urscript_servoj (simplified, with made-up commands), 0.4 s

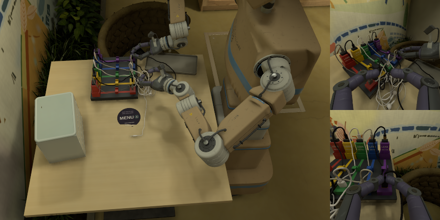R joints 96 9 -132 108 -65 -78 -71, 530 -165 68, 93 3 -36, 2 -100 -3, 0, tips 0 -9 144, 0 8 145. L joints 66 39 -91 119 2 -34 158, 470 17 135, 64 -71 -31, -74 -67 -1, 20, tips 0 19 130, 0 -18 131. Torso joints 395. Base. Camera 429 899 1124, -3 -57 -82, -100 4 1
right: servoj([1.6701, 0.1502, -2.2975, 1.8881, -1.1431, -1.3678, -1.2462])
right: rq_move(254)
right: set_thumb([0.000, -0.009, 0.144])
right: set_index([0.000, 0.008, 0.145])
left: servoj([1.1473, 0.6827, -1.5826, 2.0693, 0.0400, -0.6014, 2.7603])
left: rq_move(214)
left: set_thumb([0.000, 0.019, 0.130])
left: set_index([0.000, -0.018, 0.131])
set_torso([0.395])
set_base([0.000, 0.000, 0.0000])

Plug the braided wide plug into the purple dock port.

right: servoj([1.6701, 0.1532, -2.2940, 1.8912, -1.1465, -1.3699, -1.2462])
right: rq_move(205)
right: set_thumb([0.000, -0.021, 0.146])
right: set_index([0.000, 0.020, 0.146])
left: servoj([1.1457, 0.6823, -1.5829, 2.0675, 0.0424, -0.5998, 2.7582])
left: rq_move(213)
set_base([0.000, 0.000, 0.0003])
